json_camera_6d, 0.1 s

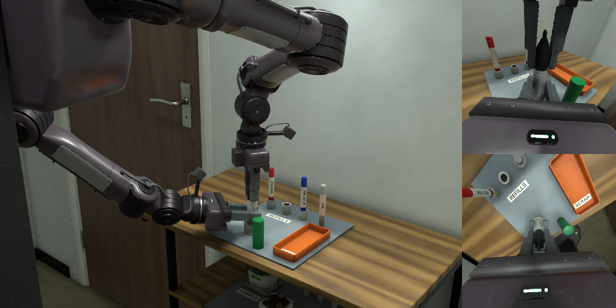R 49 92 1285, 1 93 35, 27 34 -90, 20. L 55 140 1304, 97 8 24, 19 34 -92, 23. Base. Camera 639, -1 -94 -34
{"right": {"position": [0.049, 0.092, 1.285], "rotation": [0.961, -0.110, 0.252, 0.275, 0.338, -0.900], "gripper": 0.020}, "left": {"position": [0.055, 0.140, 1.304], "rotation": [0.158, -0.936, -0.314, 0.195, 0.341, -0.920], "gripper": 0.023}, "base": [0.000, 0.000, 0.000]}

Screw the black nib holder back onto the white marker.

{"right": {"position": [0.048, 0.092, 1.285], "rotation": [0.983, 0.054, -0.175, -0.183, 0.345, -0.921], "gripper": 0.000}, "left": {"position": [0.055, 0.140, 1.304], "rotation": [0.160, -0.937, -0.312, 0.198, 0.340, -0.920], "gripper": 0.000}, "base": [0.000, 0.000, 0.000]}
